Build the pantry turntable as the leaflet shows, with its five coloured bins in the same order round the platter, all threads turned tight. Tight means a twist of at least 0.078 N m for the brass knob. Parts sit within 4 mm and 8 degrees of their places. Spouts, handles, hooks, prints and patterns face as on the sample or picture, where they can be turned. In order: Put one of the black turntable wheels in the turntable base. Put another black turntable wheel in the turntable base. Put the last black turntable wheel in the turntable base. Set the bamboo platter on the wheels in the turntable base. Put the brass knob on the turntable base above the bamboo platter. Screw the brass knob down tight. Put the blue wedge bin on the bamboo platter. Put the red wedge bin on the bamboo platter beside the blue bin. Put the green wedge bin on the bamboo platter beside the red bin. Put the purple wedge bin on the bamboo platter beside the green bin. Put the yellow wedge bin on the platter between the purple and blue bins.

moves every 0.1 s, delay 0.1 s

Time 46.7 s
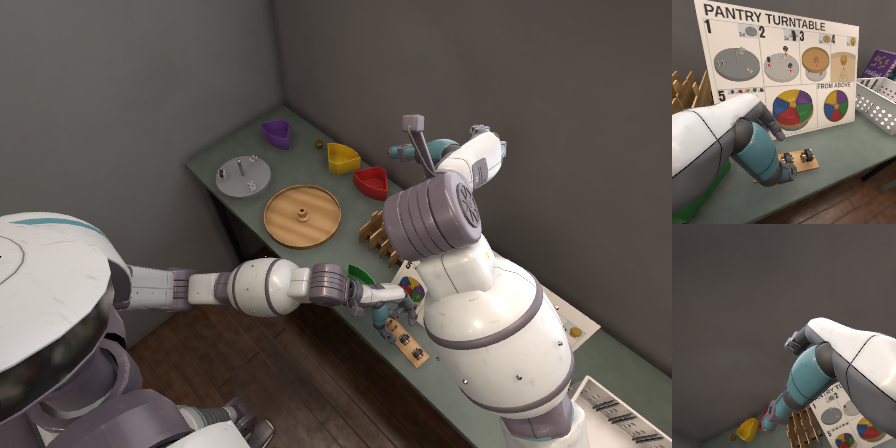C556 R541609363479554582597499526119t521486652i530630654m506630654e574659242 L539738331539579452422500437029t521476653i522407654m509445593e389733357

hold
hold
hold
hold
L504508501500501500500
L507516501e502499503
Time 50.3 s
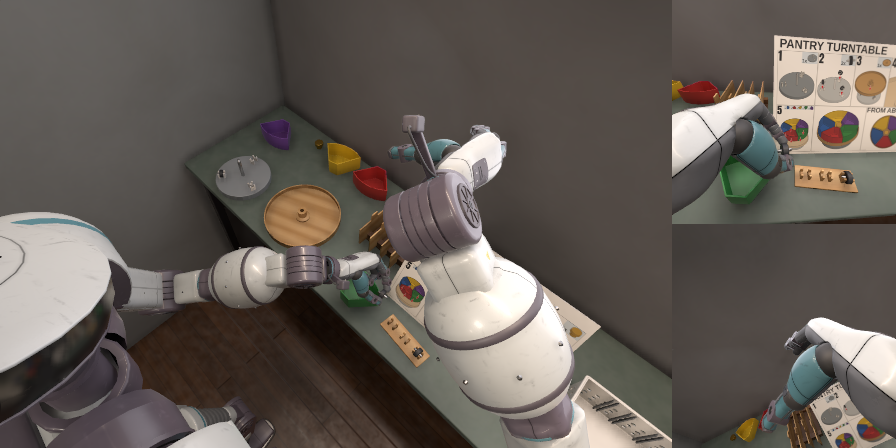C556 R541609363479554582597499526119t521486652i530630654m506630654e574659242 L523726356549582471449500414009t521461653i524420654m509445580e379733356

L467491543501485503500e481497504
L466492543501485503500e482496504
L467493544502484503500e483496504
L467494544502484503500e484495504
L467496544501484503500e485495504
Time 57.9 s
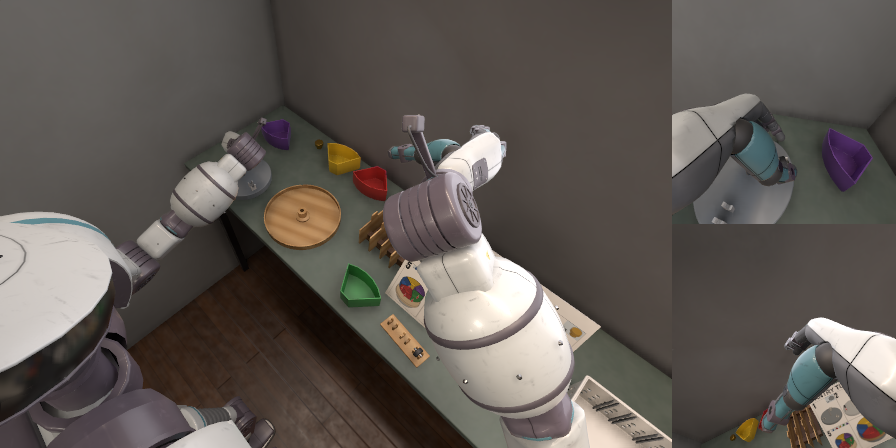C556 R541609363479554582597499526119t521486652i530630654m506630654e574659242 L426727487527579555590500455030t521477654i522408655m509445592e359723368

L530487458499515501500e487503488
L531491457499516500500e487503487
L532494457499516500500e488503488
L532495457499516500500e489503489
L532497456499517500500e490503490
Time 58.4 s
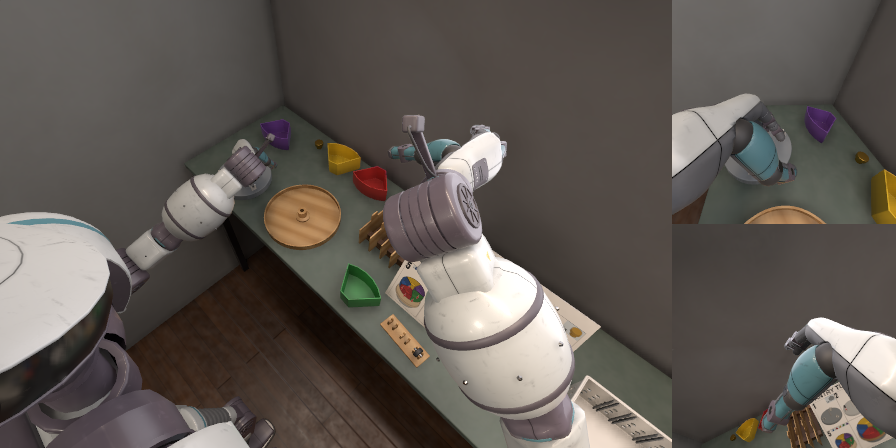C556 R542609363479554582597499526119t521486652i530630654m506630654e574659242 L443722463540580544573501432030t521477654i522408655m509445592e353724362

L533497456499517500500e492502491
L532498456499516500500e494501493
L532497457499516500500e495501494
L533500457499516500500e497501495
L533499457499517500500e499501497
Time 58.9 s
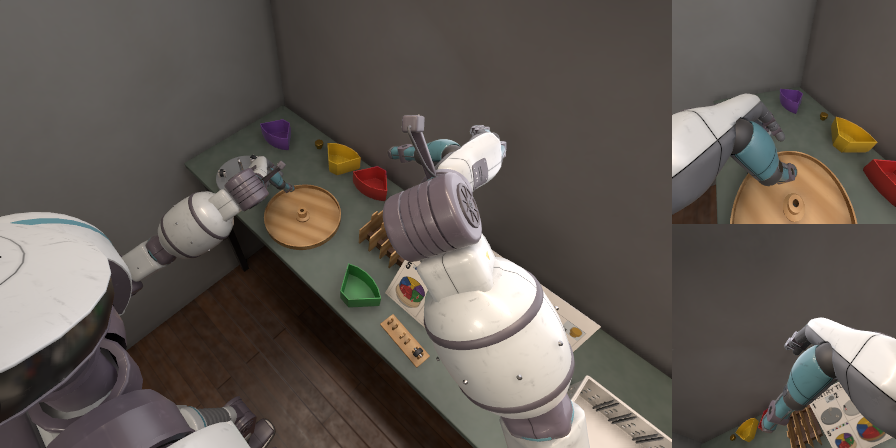C556 R541609363479554582597499526119t521486652i530630654m506630654e574659242 L461721438550581530550501413030t521477654i522408655m509445592e350725359

L533500456499517500500e500502498
L533501456499516500500e502502499
L534499457499516500500e505501500
L534500456499517500500e507502500
L533502456499517500500e509503500
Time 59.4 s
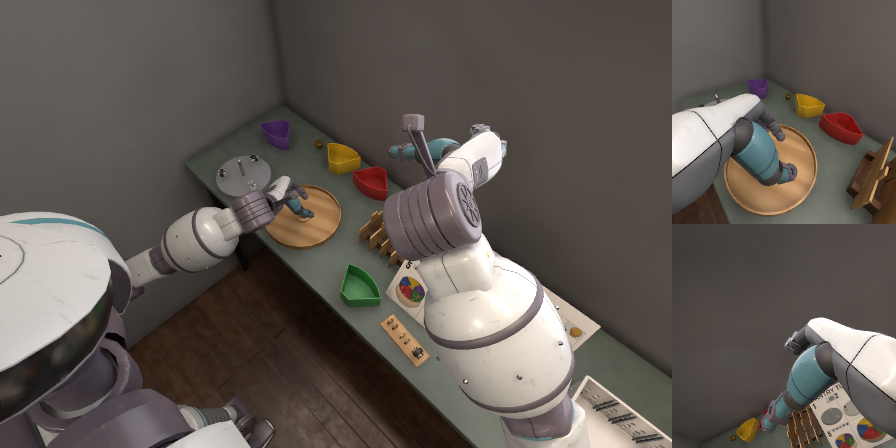C556 R541608363479554582597499526119t521486652i530630654m506630654e574659242 L479720414556582513522501403030t521477654i522408655m509445592e353726358

L533502456499516500500e511504501
L535500457500516500500e514503503
L535502456500517501500e516503502
L534502456499517501500e518504502
L534502456499516500500e519504502
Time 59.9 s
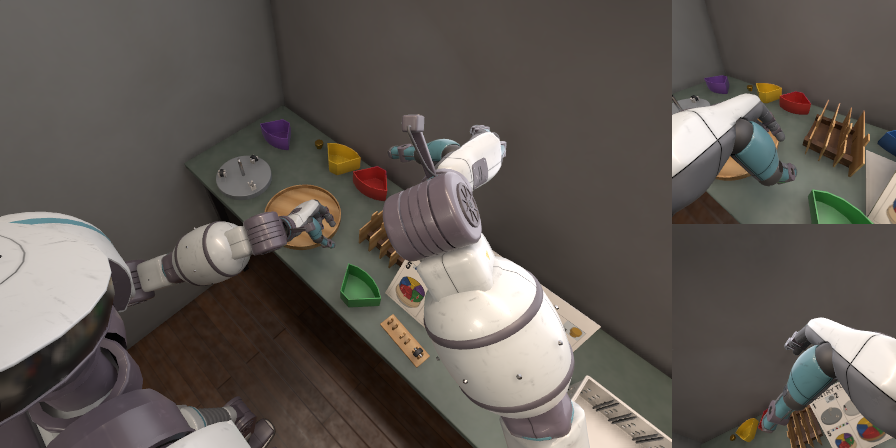C556 R541609363479554582597499525119t521486652i530630654m506630654e574659242 L497721389556583497493501400030t521477654i522408655m509445592e362728359

L534504456499516500500e521504502
L535504456499517500500e523504501
L535504457500517500500e524504501
L535504457500516500500e526503501
L534505457499516500500e527503501
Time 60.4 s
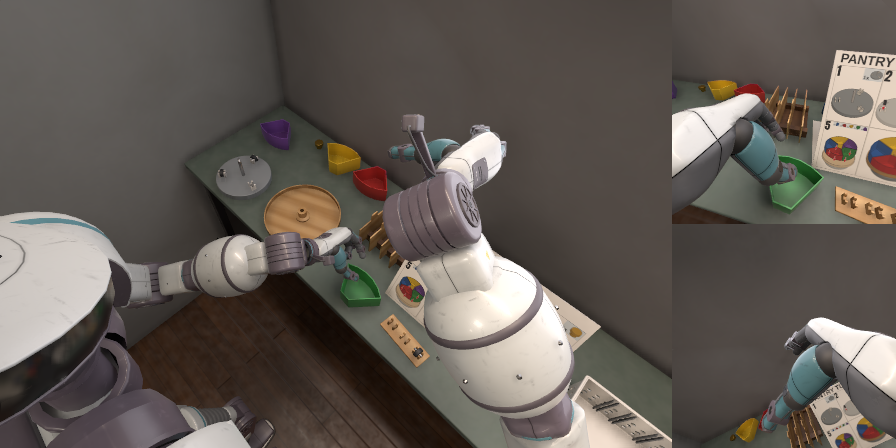C556 R541609363479554582597499525119t521486652i530630654m506630654e574659242 L515723365551584481464501407030t521477654i522408655m509445592e375731360

L535505456499516500500e529502500
L535508456500516501500e530502499
L535507456500516500500e531501499
L534511457500516500500
L534514458500517500500
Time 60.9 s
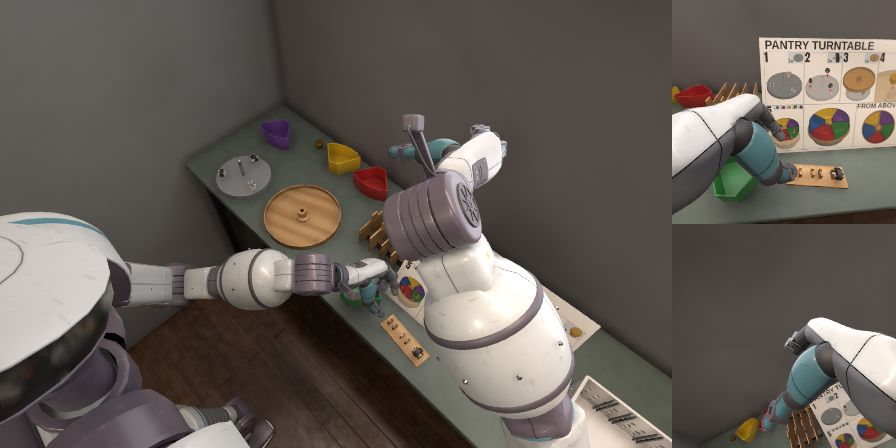C556 R542609363479554582597499525119t521486652i530630654m506630654e574659242 L533727341542585467438500422030t521477654i522408655m509445592e391732359

L533518460500517500500
L530522464499515500500e524498500
L524521472499512500500
L516516482500509500500
L508508491
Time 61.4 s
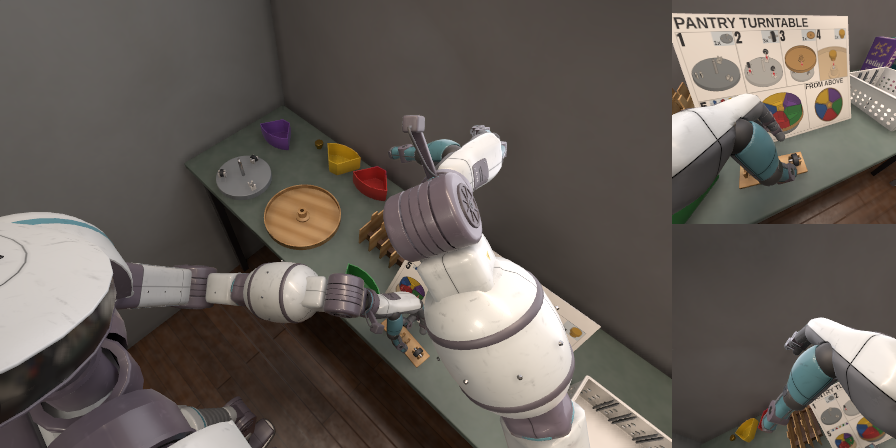C556 R542609363479554582597499525119t521486652i530630654m506630654e574659243 L547737323532585458420500440030t521477654i522408655m509445592e403731358

L503503497
hold
hold
hold
hold
hold
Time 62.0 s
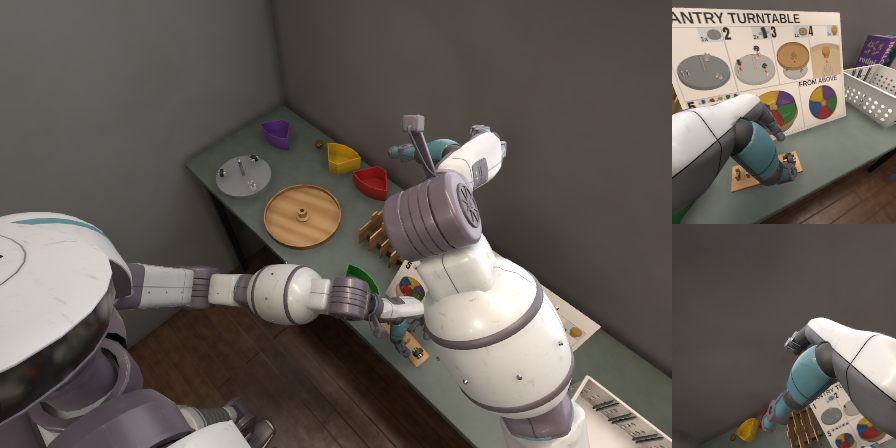C556 R542609363479554582597499526119t521486652i530630654m506630654e574659243 L547738323532585458420500440030t521477654i522408655m509445592e404731358

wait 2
L502509499
L505517499
L505519497
L504517497t500497500i500502500
L503514497t500494500i500505500
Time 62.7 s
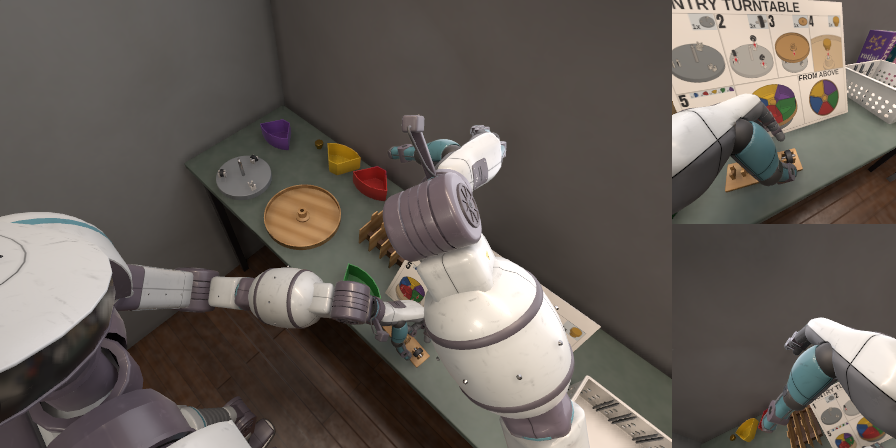C556 R542609363479554582597499525119t521486652i530630654m506630654e574659243 L549744322531585458420500440030t521477654i522408655m509445592e403732356

L502510497
L501506498t500495500i501505500
L500504499t500495500i501505500
Lt500495500i501505500
Lt500495499i500505500
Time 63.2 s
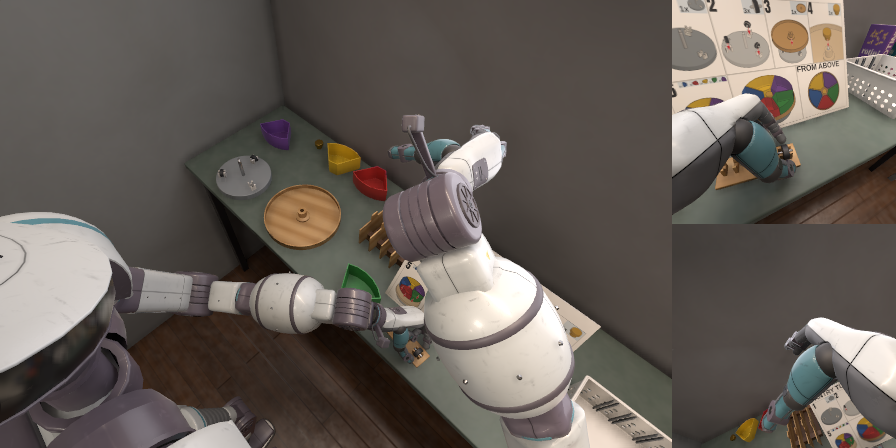C556 R541609363479554582597499526119t521486652i530630654m506630654e574659243 L550748321532585458420500440018t521469654i523415655m509445592e403733354

Lt500495499i500505500
Lt500495500i500505500
Lt500502500i501505500
Lt500496499i501506499m500500499
L500499500t501489497i502511497m500500496
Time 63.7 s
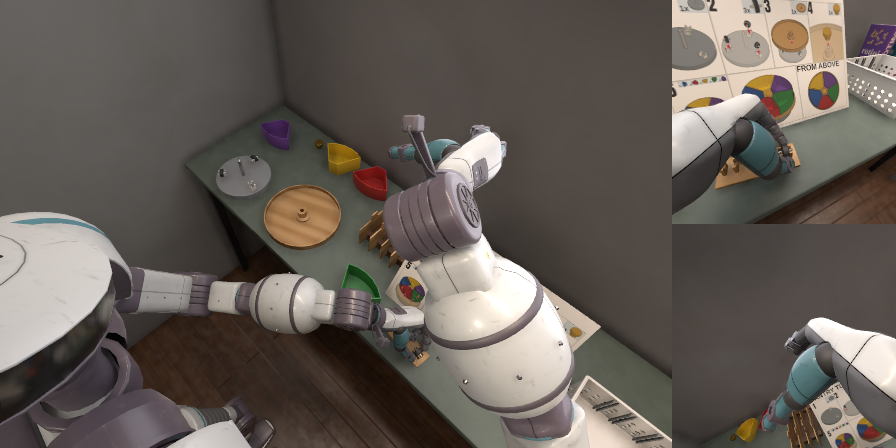C556 R541609363479554582597499526119t521486652i530630654m506630654e574659243 L550748321532585458420500440012t521466653i523421655m509445592e403733354

L500492500t502481495i502515495
L499482502m500500496e503496508
L491475512t502481495i502516495m500500496
L480473523501501501500t502482495m500500496
L472476532502501502500m500500496
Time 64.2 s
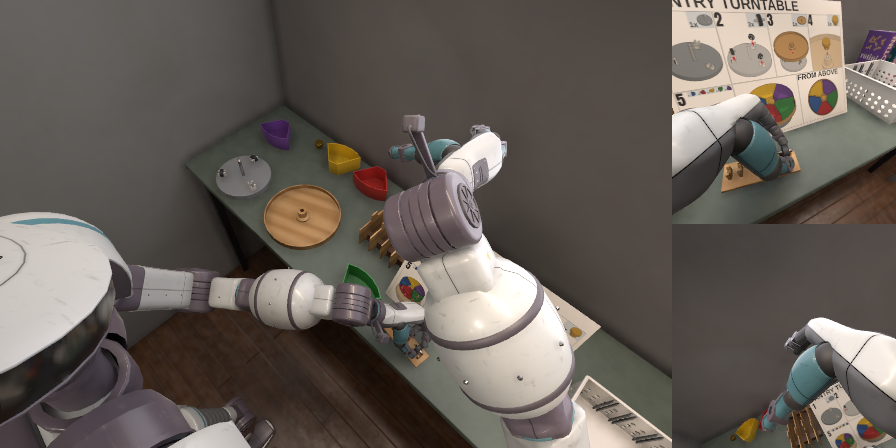C556 R542609363479554582597499526119t521486652i530630654m506630654e574659242 L547740324532585458420500440010t521464653i523422655m509445586e401730360

L468480536502500502500m500500496
L466486538502500502500e469484531
L465490539502501502500m500500496
L465491540502501502500
L465494540502501502500
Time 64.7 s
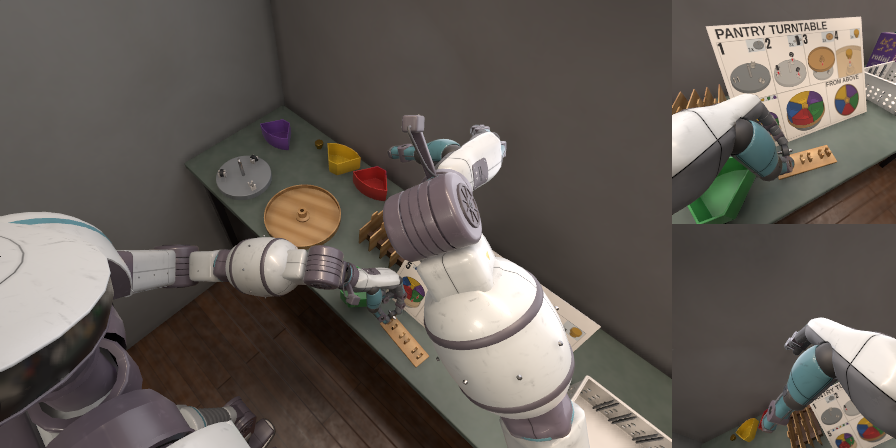C556 R541609363479554582597499526119t521486652i530630654m506630654e574659242 L529731344529588462419500441010t521464653i523422655m509445580e384722375

L465494540502501502500
L465494540502500502500e462475526
L465496540502500502500
L465497540502501502500
L465497540502501502500
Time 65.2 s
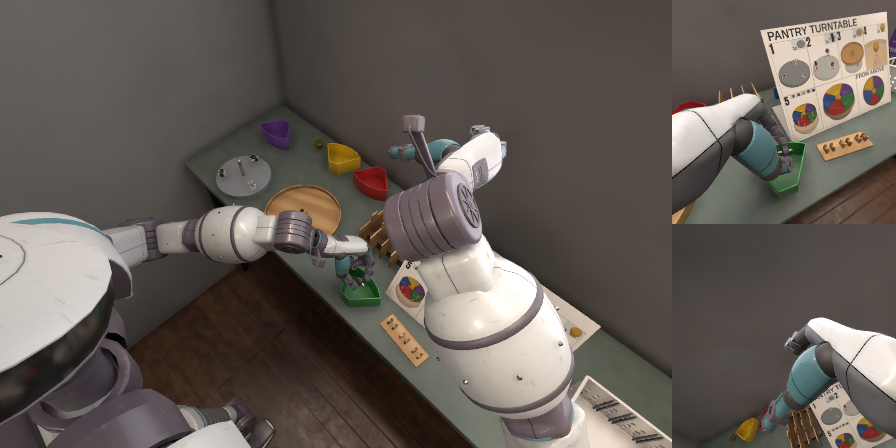C556 R542609363479554582597499526119t521486652i530630654m506630654e574660242 L510729366526590465419500441010t521464653i523422655m509445579e362709388

L465497540502500502500
L465498540502500502500
L465499540502501502500
L465499540502501502500
L464499540503500502500
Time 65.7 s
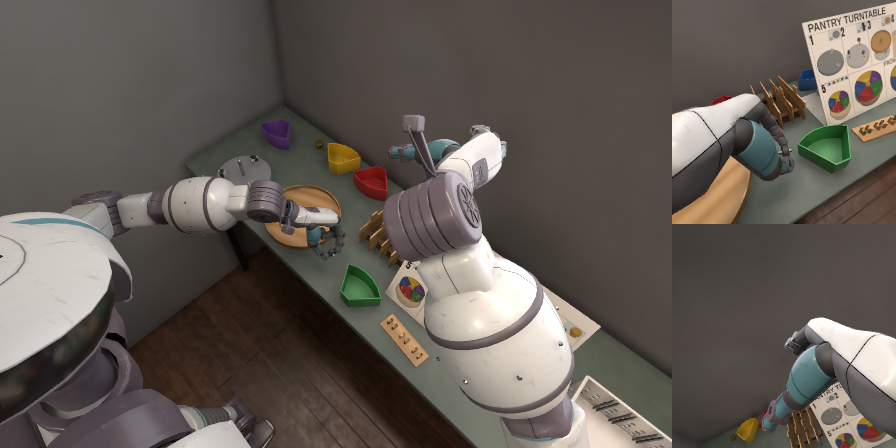C556 R541609363479554582597499526119t521486652i530630654m506630654e574659242 L490728388522592469418500443010t521464653i523422655m509445579e340691395

L464500540503500502500e465457510
L464501540502500502500
L465500540502500502500
L465500539502501502500
L465501540502501502500
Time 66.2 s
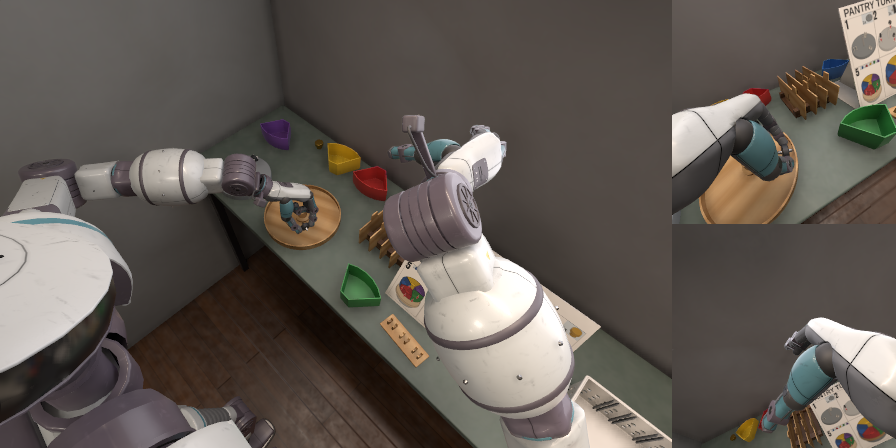C556 R541609363479554582597499526119t521486652i530630654m506630654e574659243 L471727410519594473418500443010t521464653i523422655m509445579e323667399

L464502540502500502500
L464502540502500502500
L465503539503500502500
L465504539
L464505540502500502500
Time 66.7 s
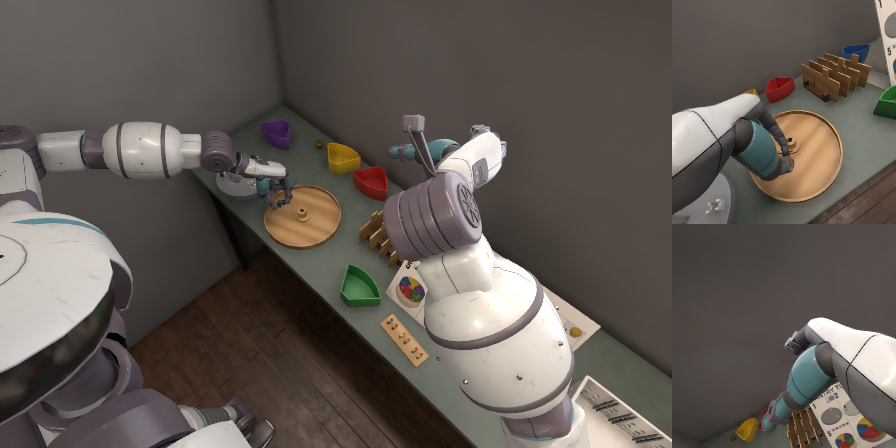C556 R541609363479554582597499526119t521486652i530630654m506630654e574660243 L451729431515596477417500444010t521464653i523422655m509445579e314644401

L465505540503501502500
L465507539503501502500
L466510538502500502500
L468514535502500502500
L475514528502500501500t503482495m500499499
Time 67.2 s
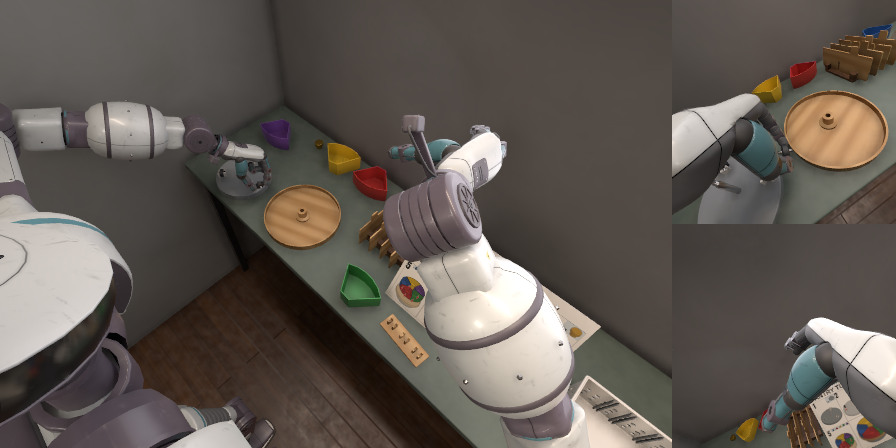C556 R542609363479554582597499526119t521486652i530630654m506630654e574659243 L432733453512597481417499444010t521464653i523422655m509445579e312634401

L482510520502500501500
L491505510
L497502502
hold
hold
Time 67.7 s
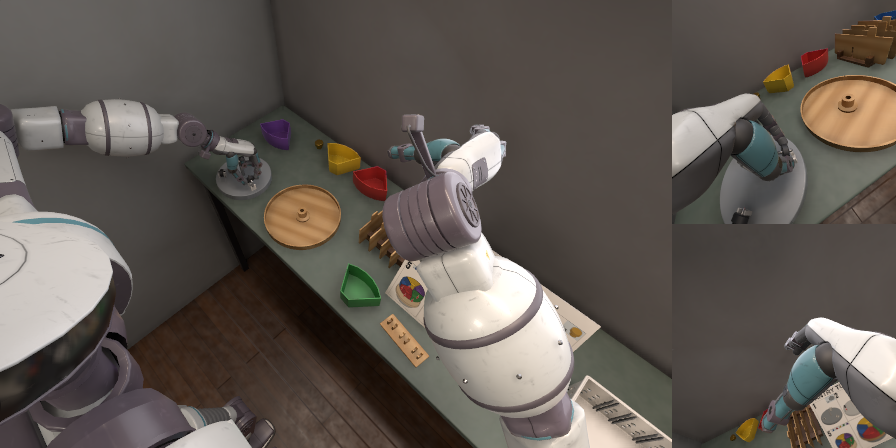C556 R541609363479554582597499526119t521486652i530630654m506630654e574659243 L426737460511598482417500444010t522464653i523422655m509444578e312634401

hold
hold
hold
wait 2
L500503500500499500500
L500506500501498500500
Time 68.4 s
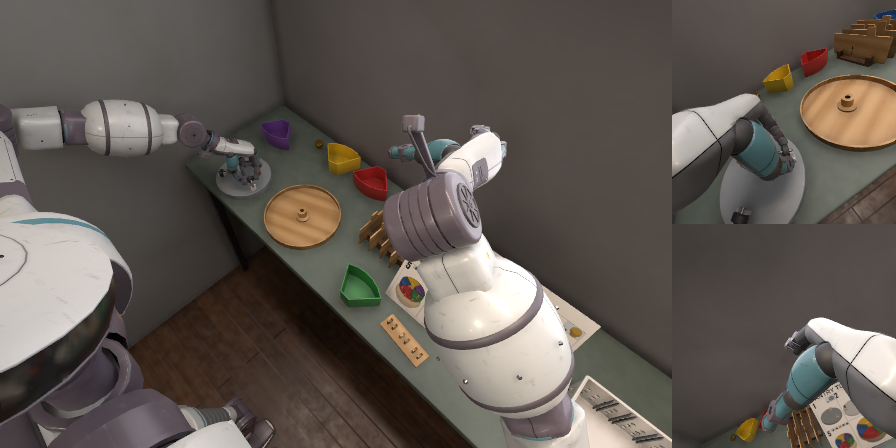C556 R541609363479554582597499526119t521486652i530630654m506630654e574659243 L426737460511598483417500444010t522464653i523422655m509444578e312634401

L500506500
L500504500
L500503500
L500503499
L501502499499500499500
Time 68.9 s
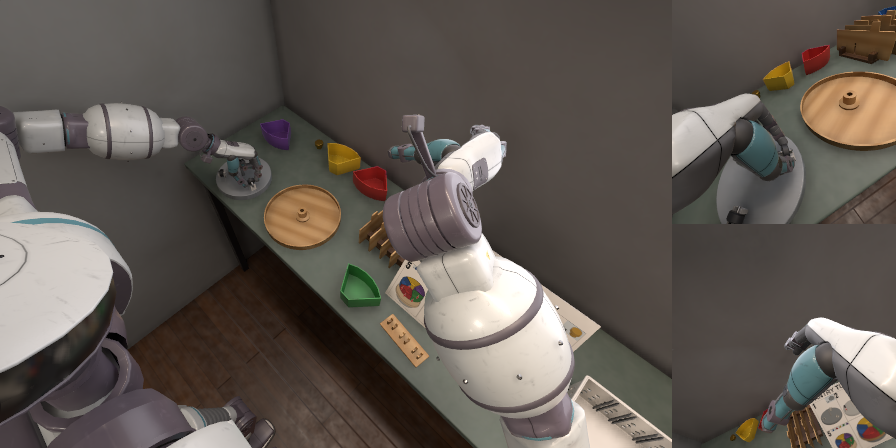C556 R541609363479554582597499526119t521486652i530630654m506630654e574659243 L426740460511598484418500443010t522464653i523422655m509444578e312636401

L501503499498500499500
L499503501495500497500
L498504503492500494500
L498505503489500492500
L498505503488500492500
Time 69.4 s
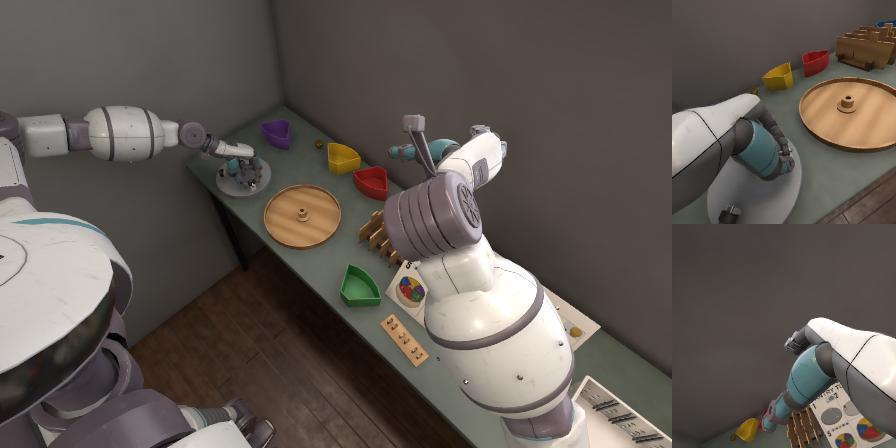C556 R541609363479554582597499526119t521486652i530630654m506630654e574659243 L426741460519594472418500443010t522464653i523422655m509444578e312642400

L499503502492500495500
hold
hold
hold
L499503501494500496500
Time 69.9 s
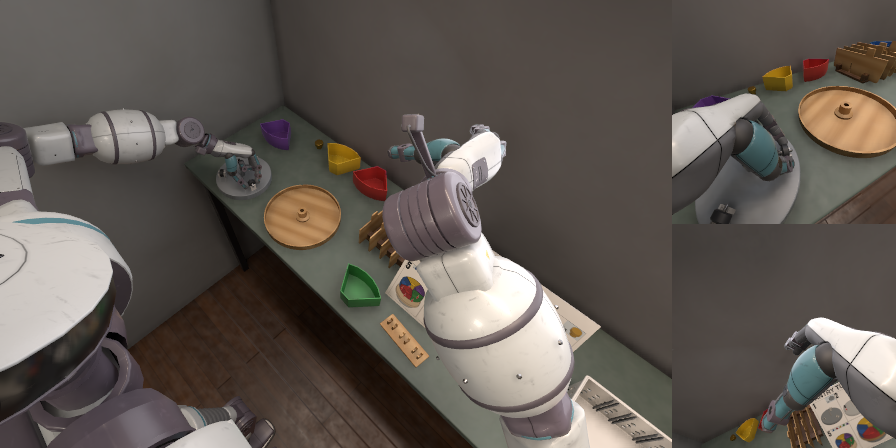C556 R541609363479554582597499526119t521486652i530630654m506630654e574659243 L426742461523591466418500443010t521464653i523422655m509444578e313647399

L498505502489500493500
L498507502492500494500
L500505501
L500503500
L500503499t503486497i502512497
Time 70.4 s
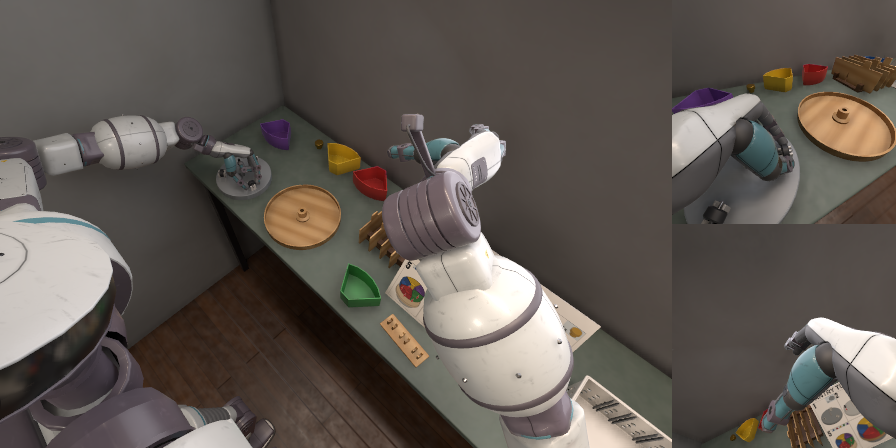C556 R541609363479554582597499526119t521486652i530630654m506630654e574659243 L425744461530585457418500443010t522464653i523422655m509444578e314656397

L500503499t501495499i501504499
Lt500501500i500499500
hold
Lt500501500
Lt500501500i500500499
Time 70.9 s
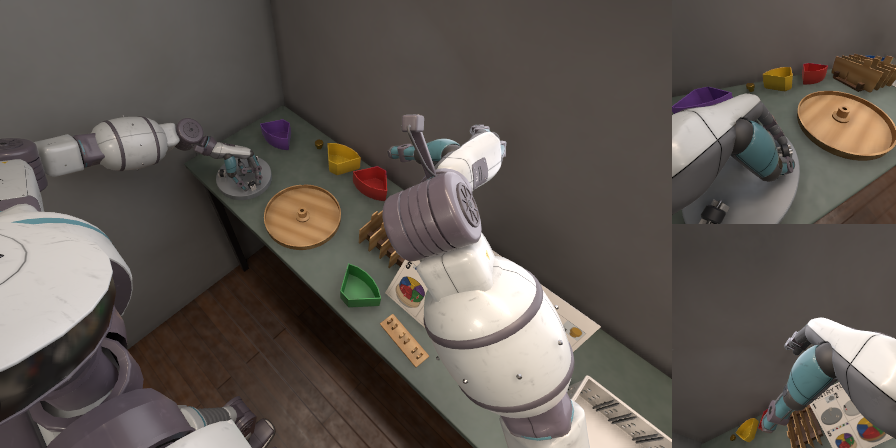C556 R541609363479554582597499526119t521486652i530630654m506630654e574659243 L425745461530585457418500443013t522465653i523420655m509444578e314657397

Lt500503500i500498500
Lt500507500i499492500m500501504
Lt500510500i498489500m500502508
Lt500506500i499492500m500502509
Lm499501509
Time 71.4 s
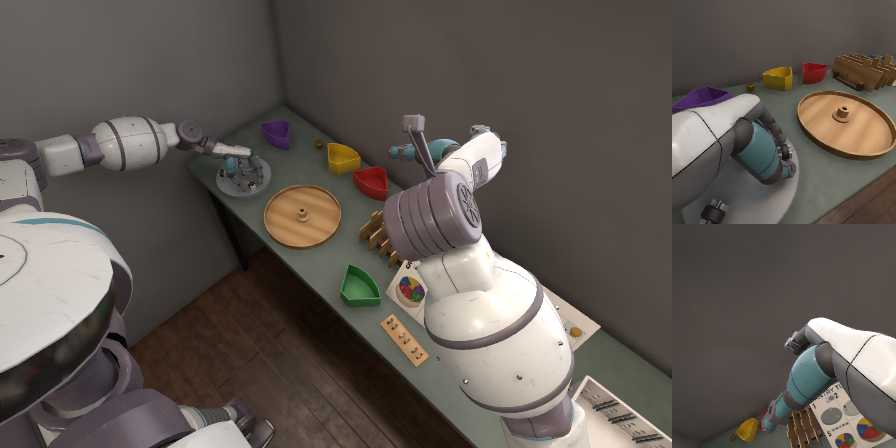C556 R541609363479554582597499526119t521486652i530630654m506630654e574659243 L425745461530585457418500443026t521474653i522410655m509446586e314657397

L500499500m499500506
L500492500m500499504
L502485499499499500500t500501500i500499500m500499502e498483504
L514486492496496498500t500504500i499497500
L527491483493492495500m500500501
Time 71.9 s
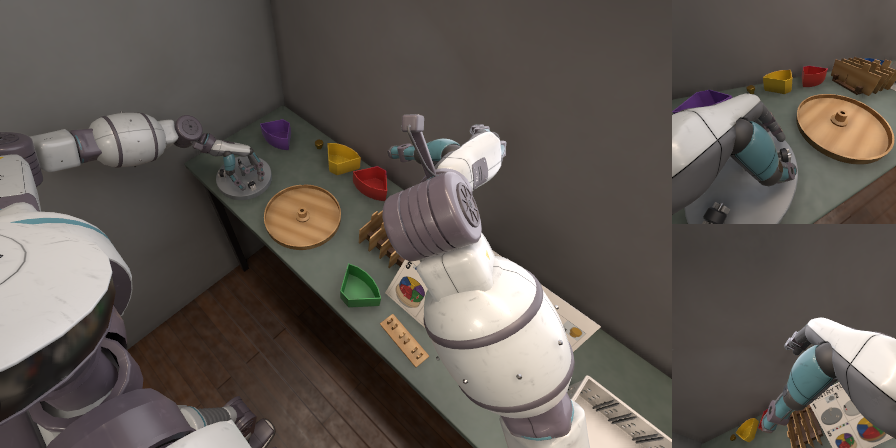C556 R541608363479554582597499526119t521486652i530630654m506630654e574659242 L428740460532584456420499441028t521476653i522408655m509446592e314652398

L535497476491489493500
L539497475491488491500t500501500
L541499474492488490500
L540501473492488490500
L540500474492488490500e505515498
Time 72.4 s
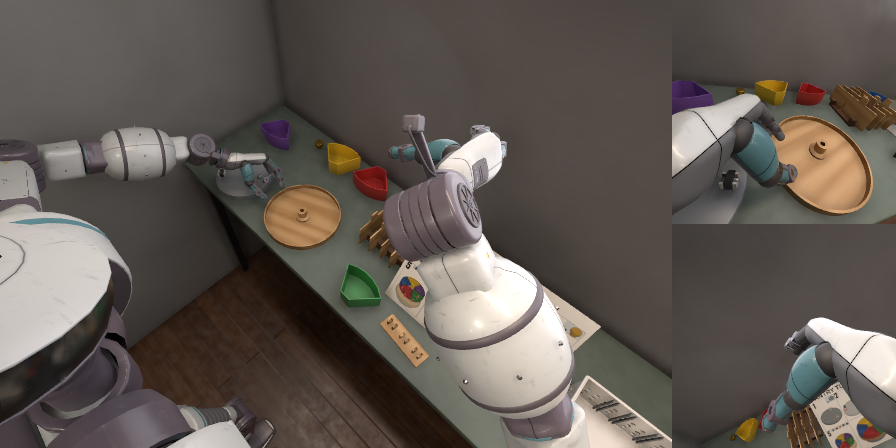C556 R541609363479554582597499526119t521486652i530630654m506630654e574659242 L450738446554569452434500425032t521478653i521406655m509446593e314659396

L538500475493489491500
L531500480494491492500
L521501485496494494500
L510500493
L503500498500499499500
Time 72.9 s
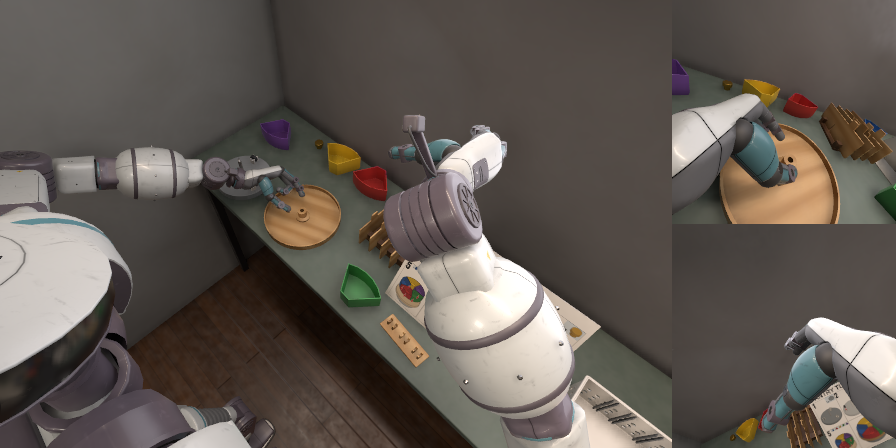C556 R542609363479554582597499525119t521486652i530630654m506630654e574659242 L464738436568558455445500417032t521478653i521406655m509446593e317665396

hold
hold
L500500500
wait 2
L503508497
L507516495
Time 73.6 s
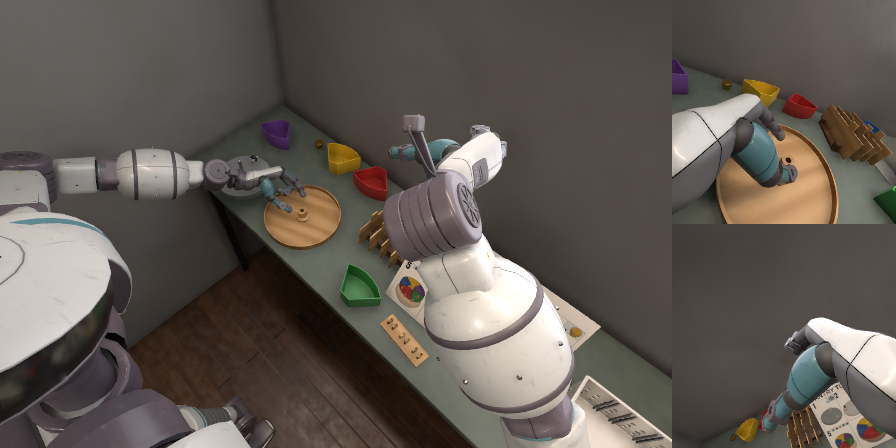C556 R541609363479554582597499526119t521486652i530630654m506630654e574659242 L464738436568558455445500416032t521478653i521406655m509446593e317666396

L508518494
L508515495t500498500i500502500
L506513496t500495500i501506500
L504510497t500495500
L502506498t500495500i501506500
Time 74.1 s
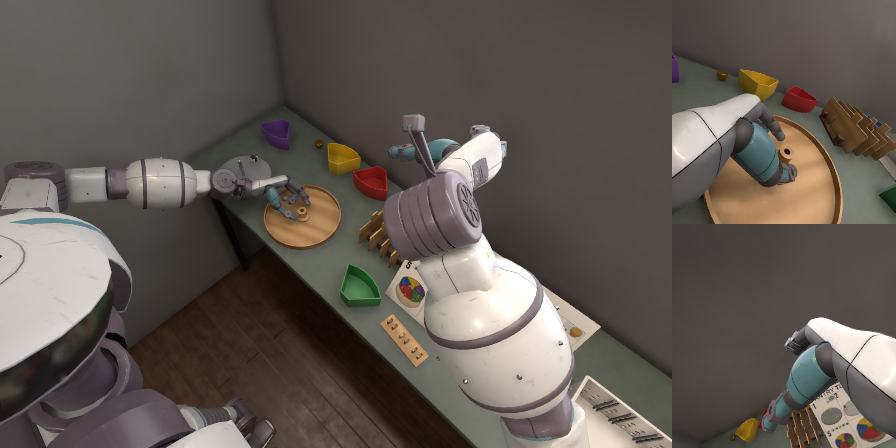C556 R542609363479554582597499525119t521486652i530630654m506630654e574659242 L468747434568558455445500416027t521475653i522410655m509446593e321673394

L501503499t500496500i500505500
L501502500t500496500i500505500
Lt500496500i500505500
L500500500t500496500i501506500
Lt500496500i501506500
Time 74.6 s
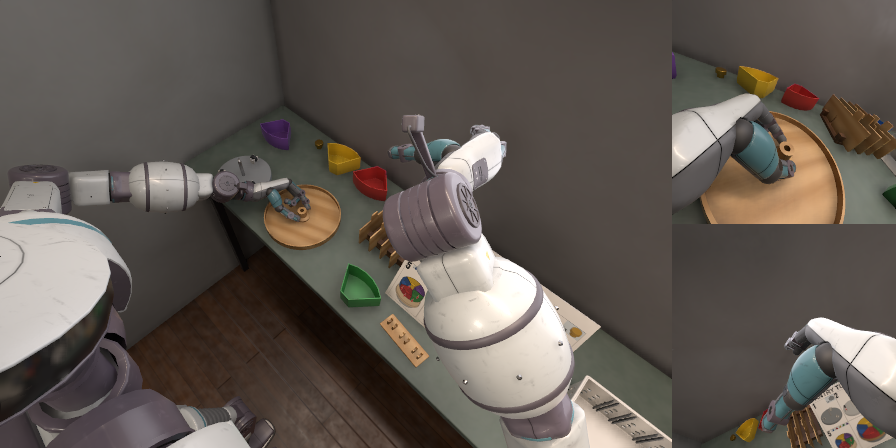C556 R541609363479554582597499526119t521486652i530630654m506630654e574659242 L469748433568558455445500416017t521469653i523417655m509446593e321674394

Lt500496500i501506500
Lt500496500i500501500
Lt500499500
Lt501487497i502515496m500500498
Lt502474491i505529489m500501496
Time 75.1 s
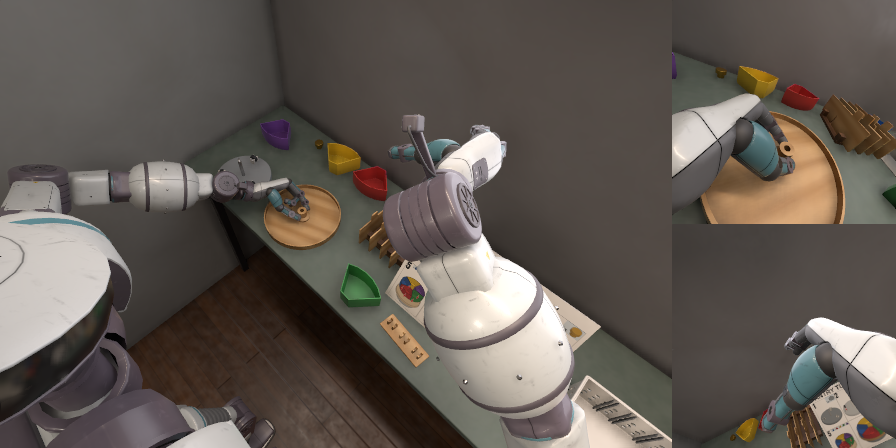C556 R541609363479554582597499526119t521486652i530630654m506630654e574659242 L469748433568558455445500416011t522465653i523422655m509446592e321674394

Lt504463486i507538483
L500498500t504464486m500500496
L500491500500499500500t504464486i507537483m500500496
L499483501500498500500m500500496
L496477503500497500500m500500496
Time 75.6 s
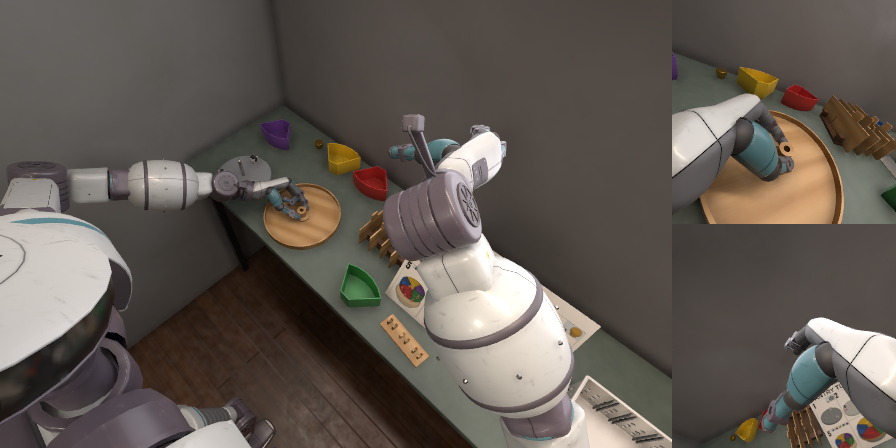C556 R541609363479554582597499526119t521486652i530630654m506630654e574659242 L469744434569558456446500416009t520464653i524424655m509446586e321669396

L494476503500496500500
L494474504500495500500m500500496
L489472507500493500500
L480468514500491500500t506463485m500499497
L471466520500490500500
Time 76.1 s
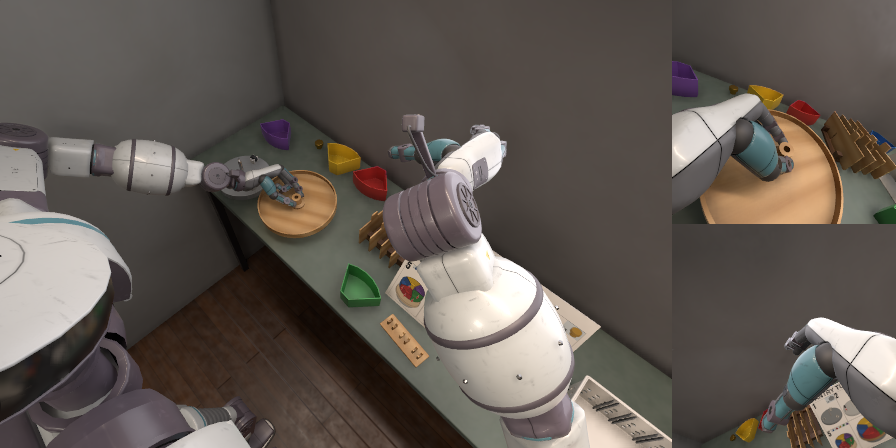C556 R542609363479554582597499525119t521486652i530630654m506630654e574659242 L463730438574558465457500410009t520464653i524424655m509446581e317645403

L466469524500489500500
L463475525499489500500t507464486m500499498
L462480527500489500500
L461483529500489500500
L461486529500489500500
